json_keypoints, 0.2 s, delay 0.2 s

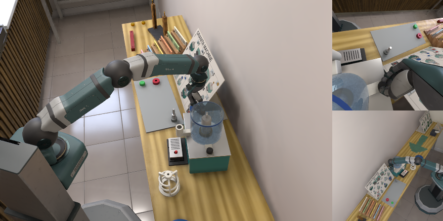R 512 -466 958, -34 -50 -80, 45 66 -60, 12, tips 15 32 124, 24 59 126, 6 60 125. Base. Camera -386 -654 1954, 63 25 -74, 31 -95 -6
{"arm": {"points": [552.8, -406.8, 1054.2, 504.9, -477.0, 968.0, 519.3, -455.9, 948.7], "thumb": [14.8, 32.4, 124.4], "index": [24.1, 58.6, 125.8], "middle": [6.2, 60.3, 125.4]}, "base": [0.0, 0.0, 0.000]}

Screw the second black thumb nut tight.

{"arm": {"points": [583.0, -454.2, 1055.8, 508.7, -474.5, 963.3, 524.8, -471.8, 951.9], "thumb": [15.6, 40.0, 122.7], "index": [23.3, 55.1, 124.3], "middle": [6.1, 57.7, 124.4]}}
